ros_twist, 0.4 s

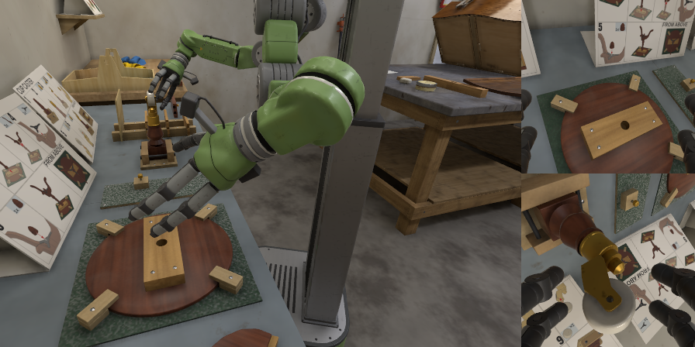R 512 -100 210, 25 73 -64, -36 68 63, 75, tips 18 -45 147, 18 45 147, -18 45 146, -18 -46 147. L 209 493 252, 80 -13 -58, -1 -98 21, 126, tips 18 74 147, 18 -74 147, -18 -74 147, -18 74 147. Base. Camera 27 859 484, 11 -87 -48, -99 -15 4

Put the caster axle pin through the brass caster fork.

right_twist: {linear: {x: 0.012, y: -0.026, z: 0.159}, angular: {x: -0.09, y: 0.18, z: -0.22}}
right_gripper: {position: 0.041}
right_thumb: {thumb_x: 0.000, thumb_y: 0.042, thumb_z: 0.000}
right_index: {index_x: 0.000, index_y: -0.038, index_z: 0.000}
right_middle: {middle_x: 0.000, middle_y: -0.038, middle_z: 0.000}
right_ring: {ring_x: 0.000, ring_y: 0.040, ring_z: 0.000}
left_twist: {linear: {x: -0.001, y: -0.001, z: 0.001}, angular: {x: 0.00, y: 0.00, z: 0.00}}
left_gripper: {position: 0.126}
left_thumb: {thumb_x: 0.000, thumb_y: 0.000, thumb_z: 0.000}
left_index: {index_x: 0.000, index_y: 0.000, index_z: 0.000}
left_middle: {middle_x: 0.000, middle_y: 0.000, middle_z: 0.000}
left_ring: {ring_x: 0.000, ring_y: 0.000, ring_z: 0.000}
cmd_vel: {linear: {x: 0.000, y: 0.000}, angular: {z: 0.000}}
